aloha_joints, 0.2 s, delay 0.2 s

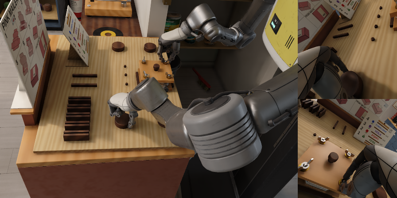R joints -7 28 -32 141 -6 -91 45, 412 -235 89, 0 1 -100, 100 -9 0, 3, tips 16 36 134, 18 62 134, 7 48 68, -11 47 60. L joints 69 44 -110 105 13 -34 84, 579 61 31, 0 0 -100, -76 65 0, 37, tips 12 -11 134, 18 -80 134, 7 -49 67, -11 -46 60. Torso joints 822. Base. Camera 580 687 735, -10 -72 -69, -99 3 11
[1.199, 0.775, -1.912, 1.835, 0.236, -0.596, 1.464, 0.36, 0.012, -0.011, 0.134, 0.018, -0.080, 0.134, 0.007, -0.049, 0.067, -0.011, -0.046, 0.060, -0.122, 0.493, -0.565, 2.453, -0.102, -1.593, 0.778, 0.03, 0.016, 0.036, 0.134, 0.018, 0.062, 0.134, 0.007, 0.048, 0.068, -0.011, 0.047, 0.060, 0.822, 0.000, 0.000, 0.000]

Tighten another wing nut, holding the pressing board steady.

[1.190, 0.774, -1.907, 1.833, 0.229, -0.603, 1.472, 0.21, 0.014, -0.042, 0.129, 0.020, -0.055, 0.127, 0.007, -0.048, 0.067, -0.011, -0.046, 0.060, -0.090, 0.307, -0.596, 2.375, -0.390, -1.815, 0.993, 0.00, 0.017, 0.047, 0.130, 0.018, 0.055, 0.132, 0.007, 0.048, 0.068, -0.011, 0.047, 0.060, 0.820, 0.000, 0.000, 0.000]
